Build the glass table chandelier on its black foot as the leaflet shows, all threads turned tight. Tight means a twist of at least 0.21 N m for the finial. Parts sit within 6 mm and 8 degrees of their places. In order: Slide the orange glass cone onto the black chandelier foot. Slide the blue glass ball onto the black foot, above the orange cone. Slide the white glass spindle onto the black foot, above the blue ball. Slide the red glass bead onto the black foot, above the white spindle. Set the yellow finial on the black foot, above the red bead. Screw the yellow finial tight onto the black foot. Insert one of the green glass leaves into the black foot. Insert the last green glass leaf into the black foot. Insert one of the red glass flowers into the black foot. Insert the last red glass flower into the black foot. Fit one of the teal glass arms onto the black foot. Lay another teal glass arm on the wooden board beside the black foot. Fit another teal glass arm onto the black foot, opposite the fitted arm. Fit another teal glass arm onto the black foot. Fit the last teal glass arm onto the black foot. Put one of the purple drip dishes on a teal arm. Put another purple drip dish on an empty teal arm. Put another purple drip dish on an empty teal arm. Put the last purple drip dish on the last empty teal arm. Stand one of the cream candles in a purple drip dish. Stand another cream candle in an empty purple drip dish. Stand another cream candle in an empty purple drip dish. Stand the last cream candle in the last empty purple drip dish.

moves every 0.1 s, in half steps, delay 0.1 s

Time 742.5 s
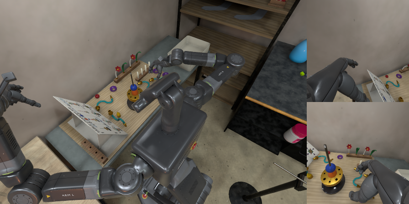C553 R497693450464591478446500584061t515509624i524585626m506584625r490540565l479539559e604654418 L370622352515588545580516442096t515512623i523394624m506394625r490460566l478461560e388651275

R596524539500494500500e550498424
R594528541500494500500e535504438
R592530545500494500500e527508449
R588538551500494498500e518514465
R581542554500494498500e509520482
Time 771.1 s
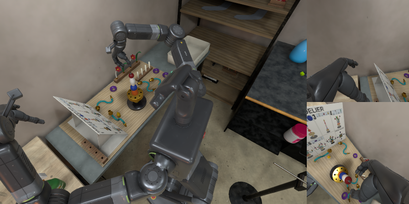C553 R450659435541591494417540540048t515515624i524578625m506578626r490540566l479539559e519629459 L382622326503588547592516464096t515512623i523394624m506394625r490460566l478461560e420651256

B484465576
B483464579
B483463582
B483462582
B483462582
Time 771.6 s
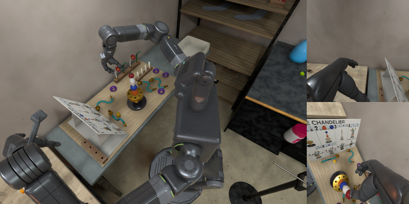C553 R438659425541591507409540514048t515515624i524578625m506578626r490540566l479539559e497629467 L406623300489588546598516492096t515512623i523394624m506394625r490460566l478461560e462651245

B483463581
B483464579
B483465575
B485468569
B486471563
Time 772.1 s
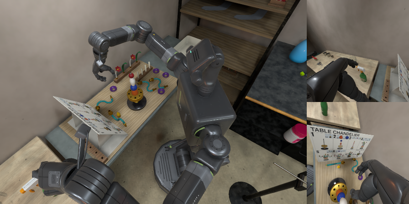C553 R429659411537591519410540485048t515515624i524578625m506578626r490540566l479539559e474629470 L437622283476588540596516523096t515512623i523394624m506394625r490460566l478461560e504651246

B487474558
B489478550
B490481542
B492485533
B494489524
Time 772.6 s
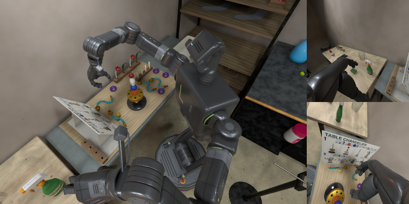C553 R426659403534591525413540471048t515515624i524578625m506578626r490540566l479539559e460629468 L455622278469588536591516538096t515512623i523394624m506394625r490460566l478461560e530651253

B497494515
hold
hold
hold
hold
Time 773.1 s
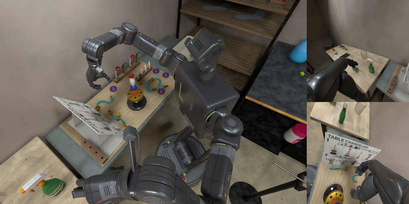C553 R426659401533591525414540469048t515515624i524578625m506578626r490540566l479539559e458629467 L456623277469588535590516540096t515512623i523394624m506394625r490460566l478461560e533651255

hold
hold
hold
hold
hold
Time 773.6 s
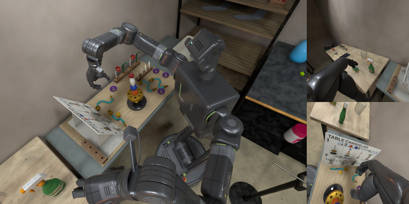C553 R426659402533591525414540469048t515515624i524578625m506578626r490540566l479539559e458629467 L457622277469588535590516540096t515512623i523394624m506394625r490460566l478461560e533651255

R502536500501470488500t500501500m500499499
R504574502501440476500t501505500i500498500m500497499
R504596506499426472500t500502500m500498500
R502596506493424474500t501504500m500498500
R504594508489424475500t500499500m500500501e492550508
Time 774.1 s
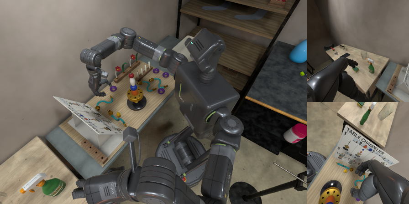C553 R426677403533585541446553435043t515518624i524576625m506576625r490540566l479539559e455639468 L457623277469588535590516540096t515512623i523394624m506394625r490460566l478461560e533651255

R507596510485422477500t500499500
R507598512479424481500t500499500m500501500
R507600516475426483500
R509602520471426484500
R511602523469428488500e507554516
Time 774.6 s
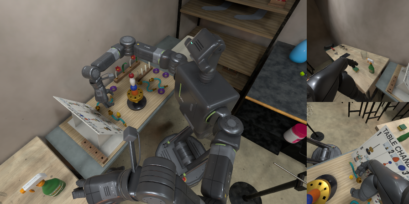C553 R427703406519588543510542410044t515517624i524576625m506577625r490540566l479539559e455654471 L457622277469588535590516540096t515512623i523394624m506394625r490460566l478461560e533651255

R513602525464430492500e513552521
R513602527460434496500e517550525
R515604529458436498500e519554523
R514602531456440502500e519550521
R515590527458448504500
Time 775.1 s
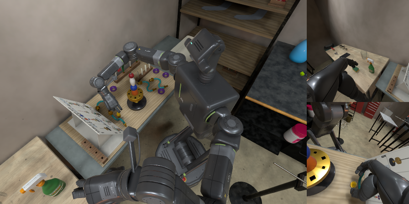C553 R429731412504599516562510422044t515517624i524576625m506577625r490540566l479539559e459667477 L457622277469588535590516540096t515512623i523394624m506394625r490460566l478461560e533650255

R513580525466458506500
R509546514478474505500
hold
hold
hold
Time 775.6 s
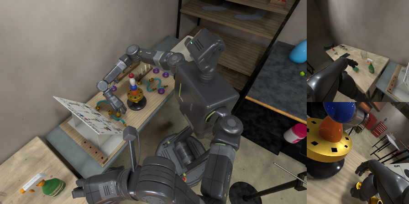C553 R431742414500600500576500435044t515517624i524576625m506577625r490540566l479539559e462672479 L457622277469588535590516540096t515512623i523394624m506394625r490460566l478461560e533651255

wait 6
R502496500
hold
hold
hold
R493514488
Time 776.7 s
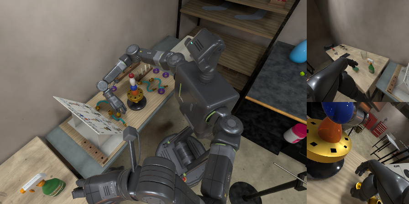C553 R431742414500600500576500435044t515517624i524576625m506577625r490540566l479539559e462672479 L457622277469588535590516540096t515512623i523394624m506394625r490460566l478461560e533651255

R483528477
R479534473
R483526477
R489518483
R493512490
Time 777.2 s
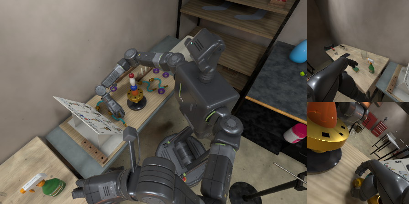C553 R426749409500600500576500435044t515517624i524576625m506577625r490540566l479539559e458676471 L456623277469588535590516540096t515512623i523394624m506394625r490460566l478461560e533651255

hold
hold
R502498500
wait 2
Rt500505500i500496500m500495500
hold
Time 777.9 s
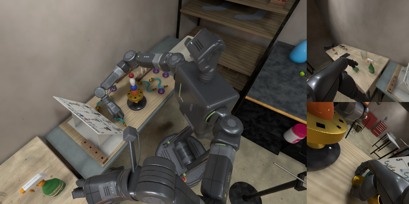C553 R426750408500600500576500435042t515518624i524575625m506576625r490540566l479539559e457677470 L457622277469588535590516540096t515512623i523394624m506394625r490460566l478461560e533651255

Ri500496500m500495500
Rt500504500i500496500m500495500
Rt500504500i500496500m500495500
Rt500504500i500496500m500495500
Rt500504500i500496500m500495500
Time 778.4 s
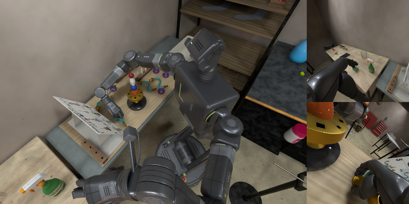C553 R426750408500600500576500435029t515524624i524568625m506567625r490540566l479539559e457677470 L457622277469588535590516540096t515512623i523394624m506394625r490460566l478461560e533651255

Rt500505500i500496500m500495500
Rt500505500i500496500m500495500
Rt500505500i500496500m500498500
Rt500501499i500496500m500500499
Ri500496500
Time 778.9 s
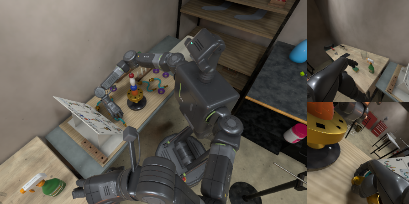C553 R426750408500600500576500435023t515526625i524563625m506564625r490540566l479539559e457677471 L457622277469588535590516540096t515512623i523394624m506394625r490460566l478461560e533651255

Rt500509498i499498499m500495498
Rt501515497i499497499m500493498r500500497l500500498
Rl501500497
Rt501515497i499496499r500500497
Rt501513497m499493498r500500497l501501498
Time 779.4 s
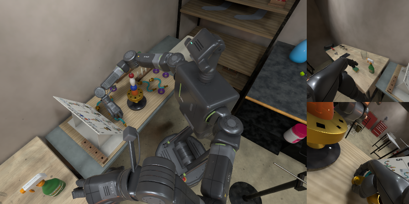C553 R426750408500600500576500435020t515528625i523563625m507563625r490540563l479540557e457677470 L457622277469588535590516540096t515512623i523394624m506394625r490460566l478461560e533651255

Ri499495498r500500497l500500498
Rr500500497l500500498
R502494500
R502474500r500501497l500501498
R500448500e498474508
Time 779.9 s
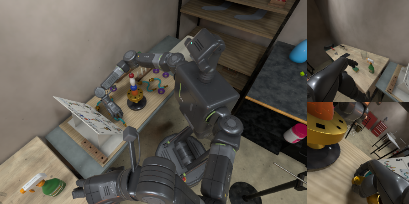C553 R426747408500600500576500435020t515528625i523563625m506563626r491541558l479540553e457676471 L457623277469588535590516540096t515512623i523394624m506394625r490460566l478461560e533651255

R498418500e497462512
R494398498t501514497m500492497r499501499l500501498e494456508
R476392493t501515495i499494498m500491496
R459398488t501517495i499493498m500490496
R442418489t501518495r500501499 L502498500
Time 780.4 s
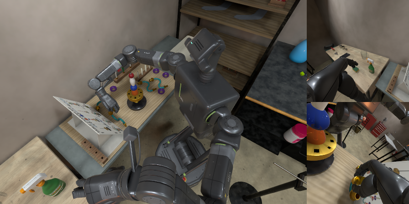C553 R421724407500600500576500435020t515528624i523563625m506563625r490542557l478542551e455667471 L457622277469588535590516540096t515512623i523394624m506394625r490460566l478461560e533651255

R438442493
R458468496r500502499
hold
hold
hold
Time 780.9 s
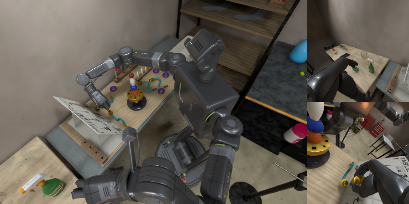C553 R412717405500600500576500435019t515528625i523563625m506563625r490543556l478542551e452664464 L457622277469588535590516540096t515512623i523394624m506394625r490460566l478461560e533651255

R502498502
B499500499
B494496490
B485488473
B475481455
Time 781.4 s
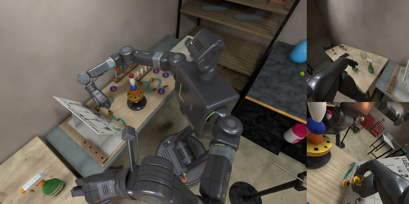C553 R416717415500600501573500431019t515529625i523563625m506563626r490543556l478542551e457664470 L453623284471588538592515535096t515512623i523394624m506394625r490460566l478461560e531651258

Rm500489495 B468477444
B465476441
B468478446
B476483458
B487490476
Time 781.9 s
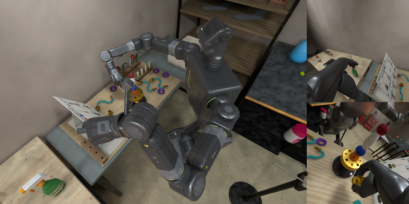C553 R436717457499600499559500419019t515528625i523562625m507563625r490543556l478542551e488664503 L451621322477589541597517518096t515512623i523394624m506394625r490460566l478461560e519651281

hold
hold
hold
hold
R508496508500500500500
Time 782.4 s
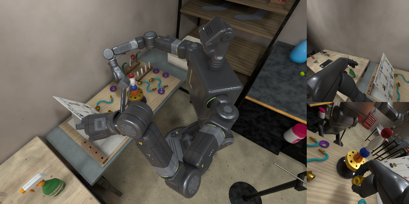C553 R436717457500600500558500419019t515528625i523562625m507563625r490543556l478542551e489664505 L448623321479588542597516517096t515512623i523394624m506394625r490460566l478461560e518651282

hold
hold
hold
hold
hold
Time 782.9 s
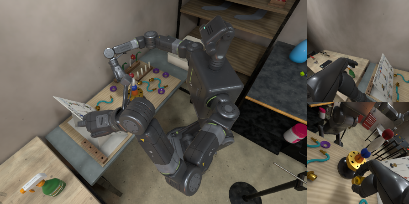C553 R437717458500600500558500419019t515528625i523562625m507563625r490543556l478542551e489664505 L449623322478588542597516517096t515512623i523394624m506394625r490460566l478461560e518651282

R504456494500502500500
R507414490500504500500
R509390486500504500500
R513394483502504498500e498456498
R515396481502504498500e496454496
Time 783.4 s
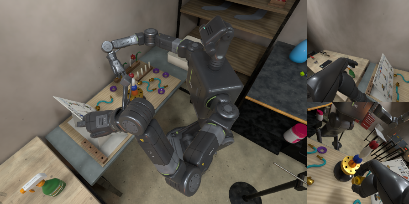C553 R439695455501600501556500417019t515528625i523562625m507563625r490543556l478542551e489657505 L449622322478588542597516517096t515512623i523394624m506394625r490460566l478461560e518651282

R521398479502504500500e500456498
R533406478500506500500
R547410472500506500500
R556420465500506498500
R558426455502504498500
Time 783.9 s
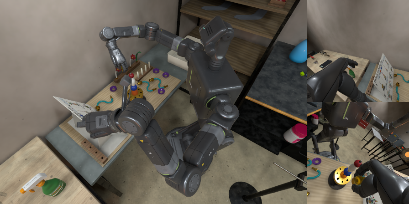C553 R447674448501600501552501415019t515528625i523562625m507563625r490543556l478542551e491648507 L449622322478588542597516516096t515512623i523394624m506394625r490460566l478461560e518651282

R553444447
R543460444e498478492
R528486457t500517495m499488495
R517504475
R508510490
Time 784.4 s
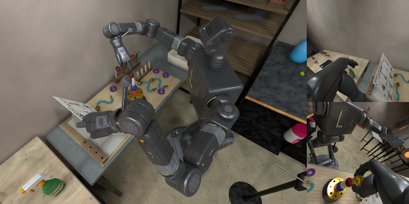C553 R457667437502600503551501414019t515528625i523562625m507563625r490543556l478542551e491644506 L449623322478588542597516517096t515512623i523394624m506394625r490460566l478461560e518651282

R504504500498500500500
hold
hold
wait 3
Rt501517495i500494498m499488494
hold
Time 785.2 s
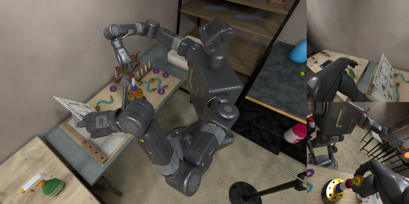C553 R457668437502600502551501414019t515528625i523562625m506563625r490543556l478542551e491645506 L449622322478588542597516517096t515512623i523394624m506394625r490460566l478461560e518651282

hold
hold
R506504502502500500500e504492504
R506510504504500500500e502498504
R504510504e500502502
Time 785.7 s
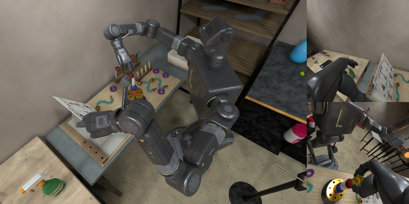C553 R457668437502600503551501414019t515528625i524562625m506562625r490543556l478542551e491644507 L449622322478588542597516517096t515512623i523394624m506394625r490460566l478461560e518650282

R504508502e500502500
R502504500
R502500500
R502502500
R504504500
